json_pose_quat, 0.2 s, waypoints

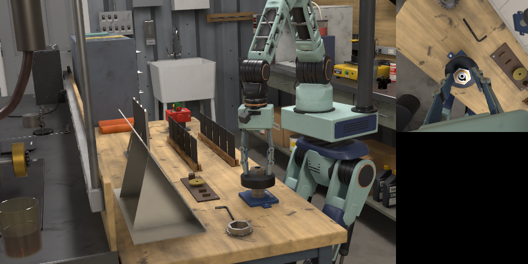R 445 222 943, -1 0 -100, 72 -69 0, 55. Base. Camera 1286 1398 1419, -47 -85 -24, -87 49 -5
{"arm": {"position": [0.445, 0.222, 0.943], "rotation": [0.000, -0.919, -0.394, 0.004], "gripper": 0.055}, "base": [0.000, 0.000, 0.000]}

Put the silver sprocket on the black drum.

{"arm": {"position": [0.446, 0.224, 0.963], "gripper": 0.082}}
